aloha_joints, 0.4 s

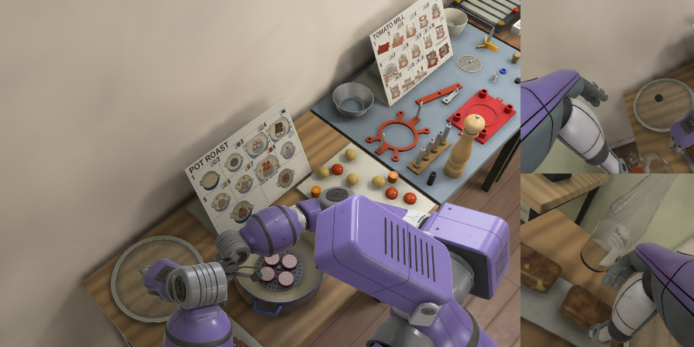R joints 102 3 -76 72 79 -60 -21, 520 174 816, 0 0 -100, 12 99 0, 58, tips 14 11 124, 24 84 126, 6 84 125, -10 40 66. L joints 126 53 -40 103 74 -115 38, 499 274 1168, 0 0 -100, -100 0 0, 96, tips 15 12 123, 23 -106 124, 6 -106 125, -10 -40 67. Torso joints 339. Base. Camera 86 533 2196, 35 -47 -81, -81 -59 -1
[2.192, 0.924, -0.692, 1.804, 1.296, -2.007, 0.664, 1.00, 0.015, 0.012, 0.123, 0.023, -0.106, 0.124, 0.006, -0.106, 0.125, -0.010, -0.040, 0.067, 1.773, 0.055, -1.323, 1.252, 1.374, -1.046, -0.371, 0.60, 0.014, 0.011, 0.124, 0.024, 0.084, 0.126, 0.006, 0.084, 0.125, -0.010, 0.040, 0.066, 0.339, 0.000, 0.000, 0.000]

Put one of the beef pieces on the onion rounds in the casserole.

[2.190, 0.925, -0.692, 1.805, 1.296, -2.006, 0.665, 1.00, 0.015, 0.012, 0.123, 0.023, -0.106, 0.124, 0.005, -0.106, 0.125, -0.010, -0.040, 0.066, 1.712, 0.043, -1.343, 1.200, 1.350, -0.993, -0.424, 0.61, 0.015, 0.010, 0.124, 0.024, 0.084, 0.125, 0.006, 0.084, 0.125, -0.010, 0.040, 0.066, 0.339, 0.000, 0.000, 0.000]
